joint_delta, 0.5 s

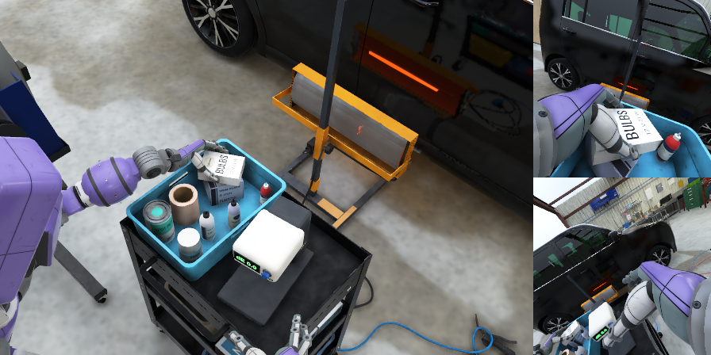R joints 87 35 -32 100 -94 62 -124, 566 -22 1125, -19 88 -44, 98 21 0, 96, tips 15 -12 123, 21 106 124, 4 106 125, -13 107 122. L joints 13 35 37 97 27 -39 72, 458 600 840, 76 -12 -64, -23 -97 -9, 80, tips 15 0 125, 21 -96 126, 4 -96 125, -13 -94 121. Torso joints 390. Camera 524 -421 2068, 4 62 -78, 100 -3 3

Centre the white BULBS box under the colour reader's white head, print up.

L496539542568525406519486t500489501i500507501m500502500r500504500
